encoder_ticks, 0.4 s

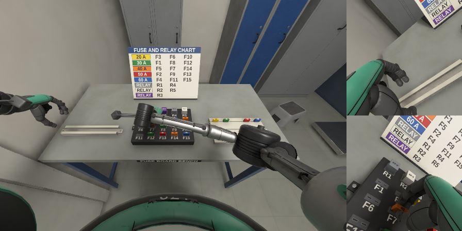R joints 51 7 -77 93 13 -89 78, 439 106 73, 2 1 -100, 100 -2 2, 4, tips 15 37 124, 24 56 126, 6 56 125, -10 42 56, -22 41 52. L joints -29 57 40 121 62 -71 7, 385 447 184, 0 0 -100, -100 1 0, 47, tips 15 -15 124, 24 -78 126, 7 -78 125, -10 -40 66, -22 -39 60. Torso joints 362. Base. Head 0 49. Camera 90 0 555, 64 0 -77, 0 -100 0
2630,2125,1171,3110,2192,1030,2936,4,15,37,124,24,56,126,6,56,125,-10,42,56,-22,41,52,1720,2691,2503,3422,2759,1239,2126,47,15,-15,124,24,-78,126,7,-78,125,-10,-40,66,-22,-39,60,362,0,0,2048,2048,2603

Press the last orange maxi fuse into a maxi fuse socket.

2634,2128,1157,3098,2195,1045,2946,0,17,49,120,23,49,123,6,51,122,-10,42,56,-21,41,52,1722,2694,2503,3420,2761,1238,2127,47,15,-15,124,24,-77,126,7,-78,125,-10,-40,65,-21,-39,59,361,0,0,2048,2049,2603
